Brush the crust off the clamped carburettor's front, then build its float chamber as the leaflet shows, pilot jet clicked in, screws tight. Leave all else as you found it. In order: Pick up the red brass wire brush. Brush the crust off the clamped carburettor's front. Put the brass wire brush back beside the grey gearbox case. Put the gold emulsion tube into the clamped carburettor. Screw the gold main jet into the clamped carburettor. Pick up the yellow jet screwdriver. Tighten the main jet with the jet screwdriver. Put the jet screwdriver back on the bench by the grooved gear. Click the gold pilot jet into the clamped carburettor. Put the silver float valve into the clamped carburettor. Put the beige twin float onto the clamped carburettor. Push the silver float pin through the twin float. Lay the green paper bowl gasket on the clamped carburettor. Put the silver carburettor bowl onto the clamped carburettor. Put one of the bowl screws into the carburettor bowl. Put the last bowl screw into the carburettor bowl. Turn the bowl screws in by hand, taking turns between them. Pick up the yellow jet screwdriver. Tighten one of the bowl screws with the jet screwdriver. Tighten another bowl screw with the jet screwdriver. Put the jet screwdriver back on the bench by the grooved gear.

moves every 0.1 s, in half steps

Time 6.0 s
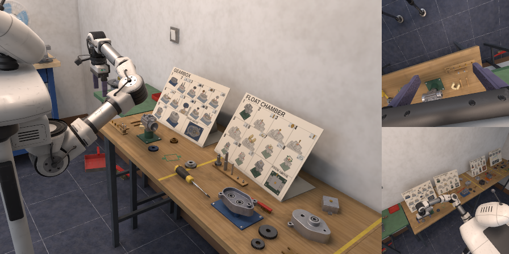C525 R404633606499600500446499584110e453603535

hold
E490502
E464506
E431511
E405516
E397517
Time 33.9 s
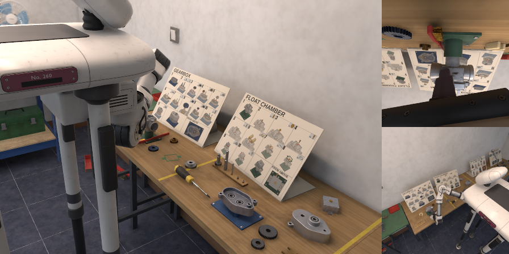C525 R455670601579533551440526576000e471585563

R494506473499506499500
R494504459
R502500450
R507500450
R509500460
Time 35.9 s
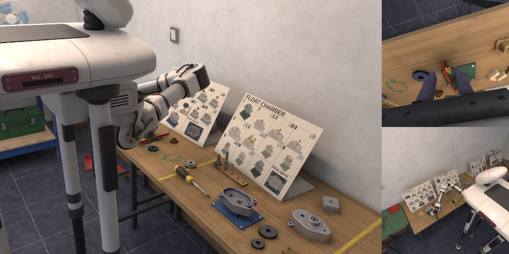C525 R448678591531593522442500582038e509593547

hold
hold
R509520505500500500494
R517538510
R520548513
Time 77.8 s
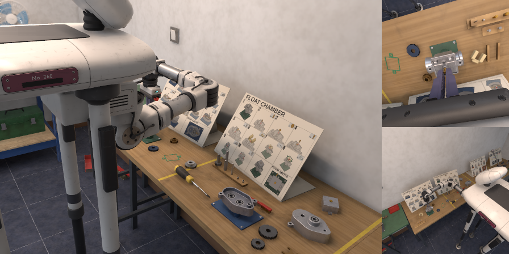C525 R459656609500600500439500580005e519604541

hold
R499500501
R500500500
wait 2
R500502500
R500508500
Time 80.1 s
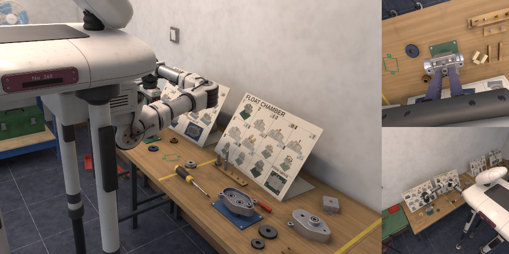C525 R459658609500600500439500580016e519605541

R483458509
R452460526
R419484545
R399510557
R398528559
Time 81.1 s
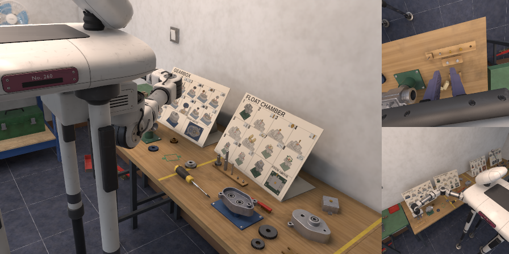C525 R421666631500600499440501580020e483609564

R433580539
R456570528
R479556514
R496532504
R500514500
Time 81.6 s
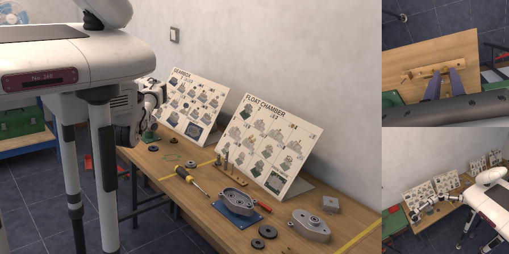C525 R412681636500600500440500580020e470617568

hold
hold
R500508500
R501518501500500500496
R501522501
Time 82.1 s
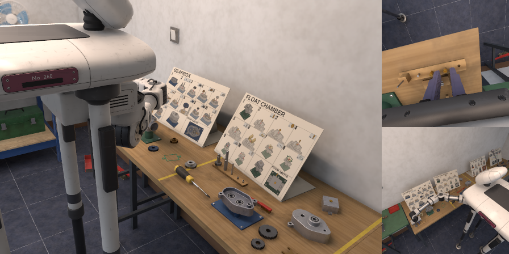C525 R412683637500600500440500580020e470618568

R500520500
R500512500
R500506500
hold
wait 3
R500500500500500500495
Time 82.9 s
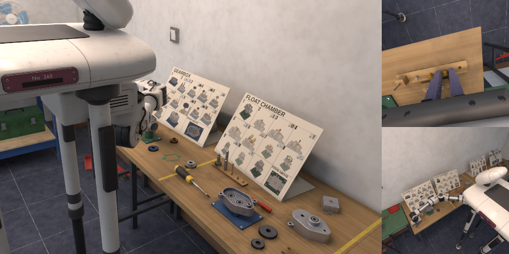C525 R412685637500600500440500580016e470619568

hold
hold
R500500500500500500497
hold
R500500500500500500497
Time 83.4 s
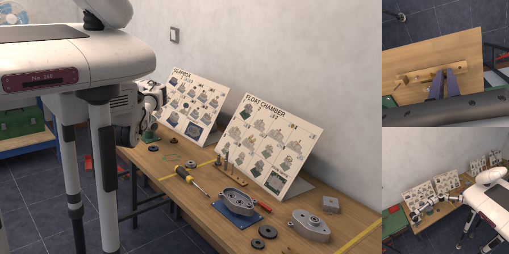C525 R412685637500600500439500580008e470619568

hold
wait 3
R501474499
R507446495500498500500
R529418483500486500500
R552412469500474500500
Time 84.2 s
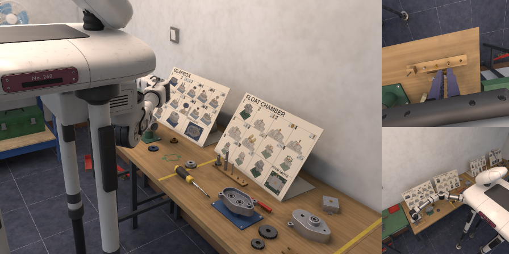C525 R415674634500600500435500576008e473614567

R572412460499464501500
R580416454499460501500
R587424449497456500500
R592432446499454499500e594476453
R596444442499452499500e595484446
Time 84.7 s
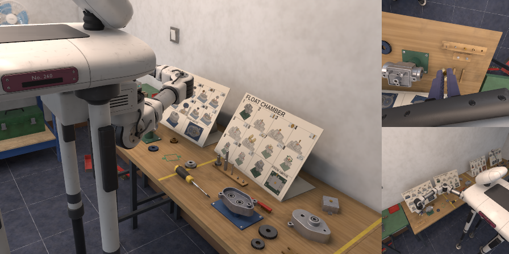C525 R436655622500600501412500548008e496604558

R600456440497450500500e593486439
R602472438497448500500
R598488443497450500500
R570510458500464500500
R540528477500480500500
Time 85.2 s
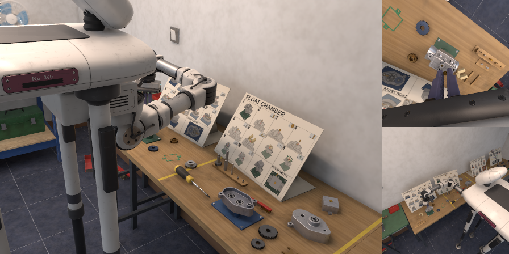C525 R457651609500600501401500512008e517603543

R515524489
R506510497497498500500
hold
hold
hold
R500504500
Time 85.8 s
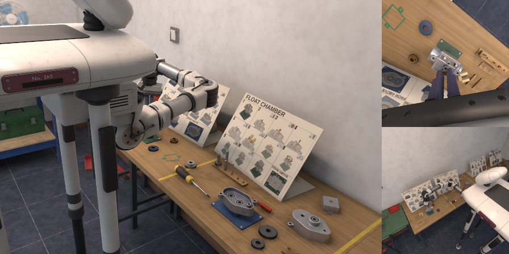C525 R459654609499600500401500510008e519605541

R499508499
R497510500
R499510501
R499510501501500499500
R500512500
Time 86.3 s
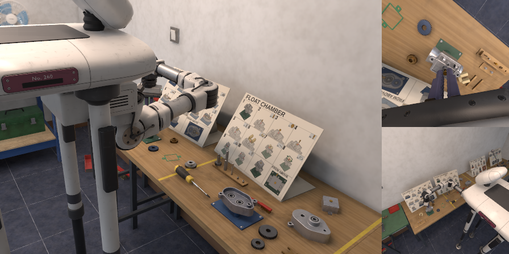C525 R458656609500600500401500510008e518606542

R500510500
R500510500
R500508500
hold
R500500500
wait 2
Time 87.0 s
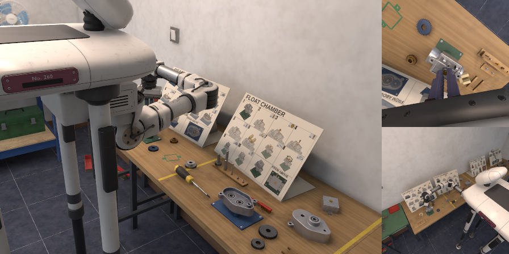C525 R458657609500600500401500510008e519607542

hold
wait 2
R499500499500544500500
R499500499500590500500
R499500499500616500500
R497500500500610500506
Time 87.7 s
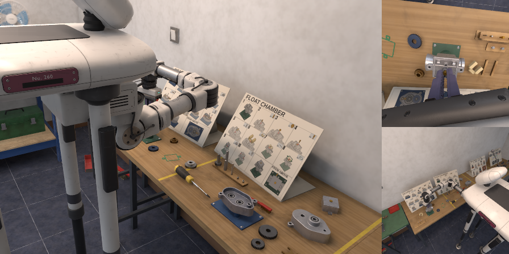C525 R458657609500600500423500564008e519605541

R497500500501574501500
hold
hold
hold
R500500500500500500500
R501500499
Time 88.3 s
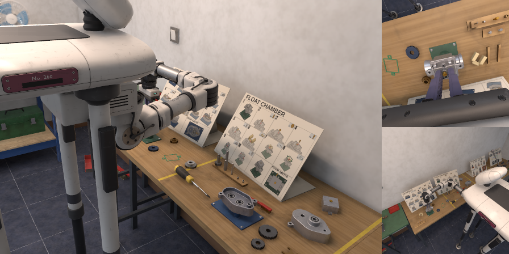C525 R458657609500600500439500580014e519604541

R504500493
R507500490
R514500496
R519500506
R511500518
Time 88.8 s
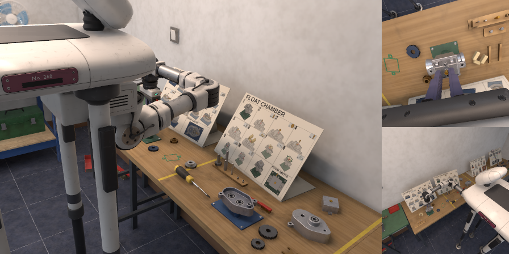C525 R460657608499600501439499579015e520604540

R493500523
R475500510
R467500489
R479500476
R502500474
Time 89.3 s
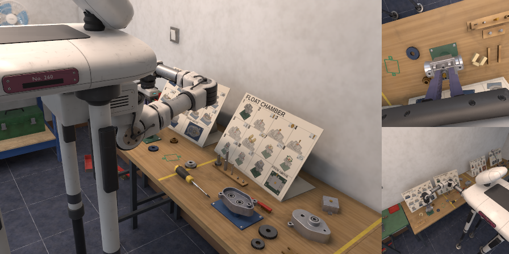C525 R457658608501600500439500580014e518604542

R524500492
R532500513
R520500526
R496500526
R472500510
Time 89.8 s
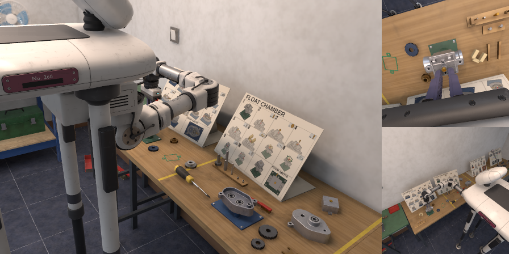C525 R460657610500600500439500580014e518604541

R467500489
R479500476
R502500474
R524500492
R532500513
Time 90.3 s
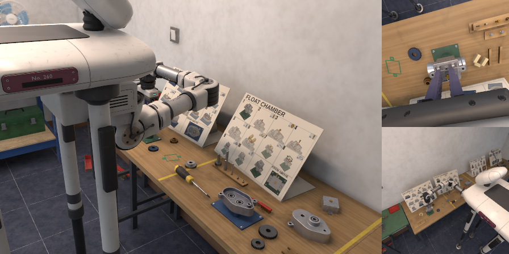C525 R457657607500600501439499579015e519604540

R520500526
R497500527
R475500510
R467500489
R479500476
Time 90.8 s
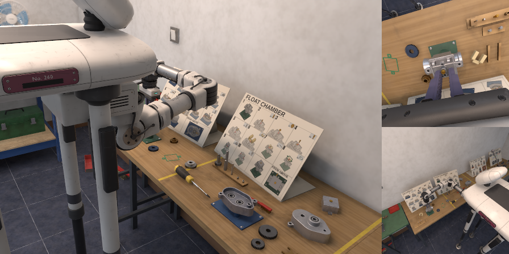C525 R458658609501600500440501580015e518604542

R502500474e518508484
R524500492
R532500513
R520500526
R497500527
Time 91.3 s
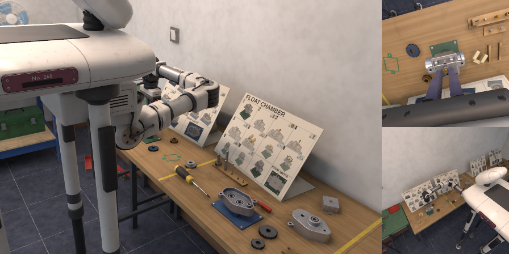C525 R460658609499600500439499580014e520605540

R472500510
R467500489
R479498476
R503498476
R524500492
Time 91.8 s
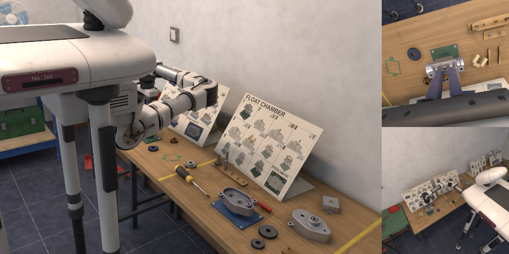C525 R457657607501600500439500580014e519604541

R532500513
R520500526
R499500528
R478500512
R476500494
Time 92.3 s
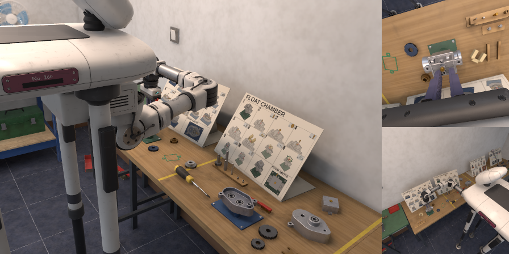C525 R460657611500600500440501580015e518604542

R485502481
R505502477
R522502490
R526500507
R514500523
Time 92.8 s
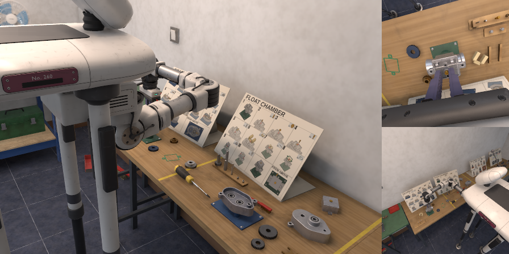C525 R460658609499600501439499579015e520605540

R493502526
R478500512
R474500493
R482500478
R502500474
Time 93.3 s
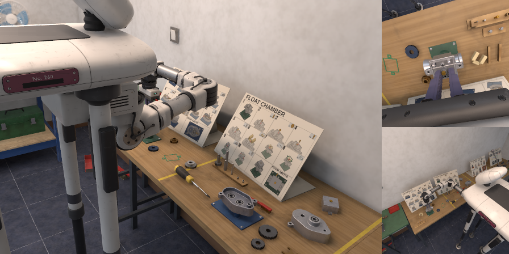C525 R458658609501600500439500580014e518604542

R521500489
R526500507
R514500523
R494500524
R476500511
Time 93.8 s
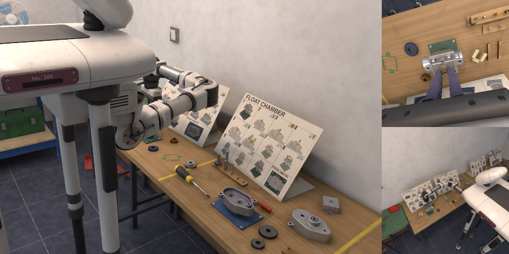C525 R460658611500600500439500580014e518604542

R474500493
R483500480
R503500476
R521500489
R526500507
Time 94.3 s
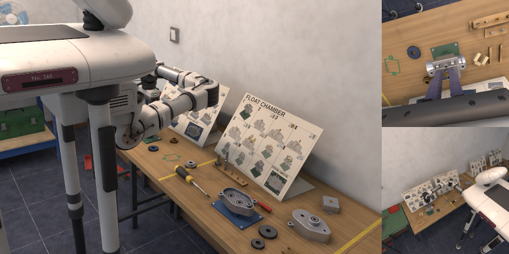C525 R458658607500600500439500579015e520604540

R512500522
R494500524
R478500512
R474500493
R483500480
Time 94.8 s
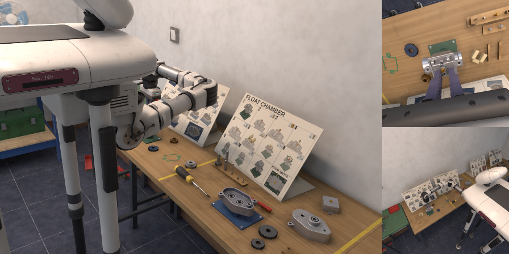C525 R459658610501600500440501580015e518604542

R503498476
R521500489
R524500509
R514500523
R494500524
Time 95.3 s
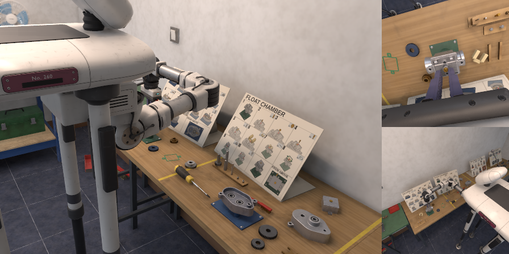C525 R460658610499600501439499580014e519604540

R476500511e481508521
R473500494e491506510
R478500486
R492500488
R500500492
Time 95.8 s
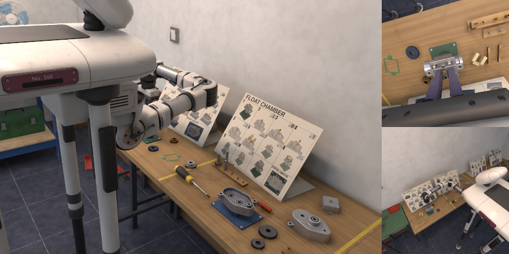C525 R458658609501600500439501580014e518605542

hold
hold
hold
R503472494500500500536
R509448484499506499500
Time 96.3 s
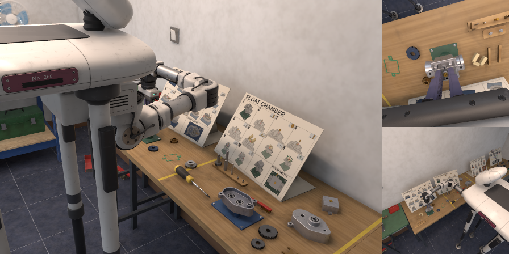C525 R458658608500600500439500580014e519604541

R529446450496530496500
R550468415491556492500
R565488389489572488500
R569502382489578485500
R571516378489578482500
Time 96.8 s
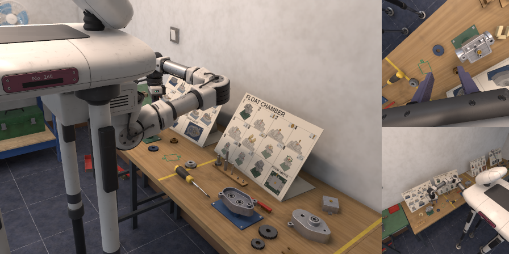C525 R470649587506600493481508598050e529596526

R571524378491578481500
R569534376493576480500
R568540378495574479500
R566550382496574478500
R565556386496572475500
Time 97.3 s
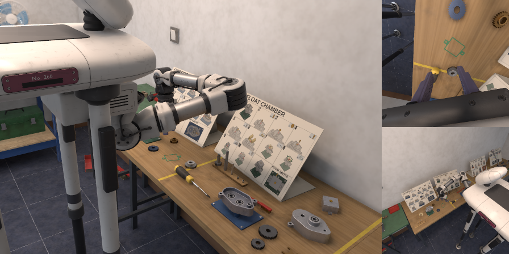C525 R487658557515597481546510588050e538591501

R561564391497570473500
R556566400499562475500
R542564427501540484500
R525554458501518493500
R510532482
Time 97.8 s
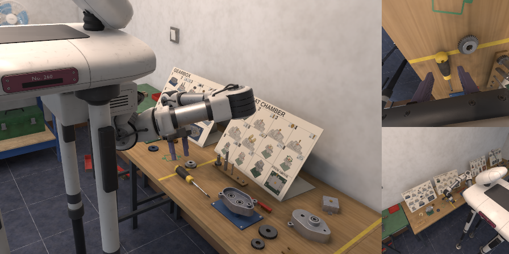C525 R499673536520594473580500560050e541591485

R503512494
hold
hold
hold
R501518493500498500495e504516496
R503536484
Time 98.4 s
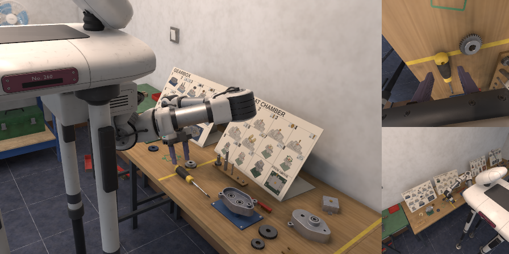C525 R499677535521594473579500561050e542593484

R506546481
R506544484
R506542487
R507536490
R505522494
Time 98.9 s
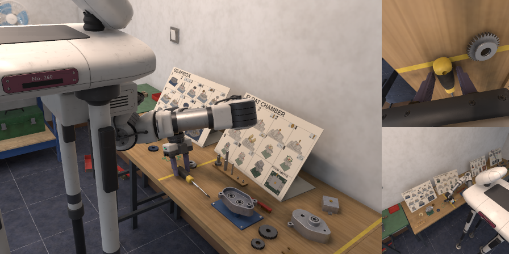C525 R501687531521594473579500561045e543599483

hold
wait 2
R500500500500500500460
R500500500500500500460
R500500500500500500460
R500500500500500500460
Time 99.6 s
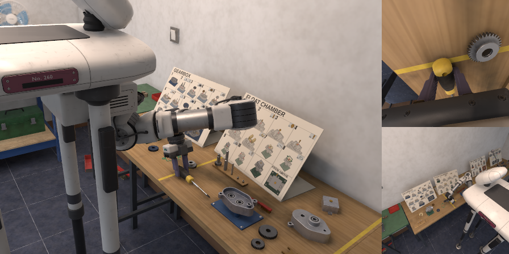C525 R501688531521594473579500561033e543599482

hold
hold
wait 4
R500474500
R499444501499498501500
R489422509494490513500
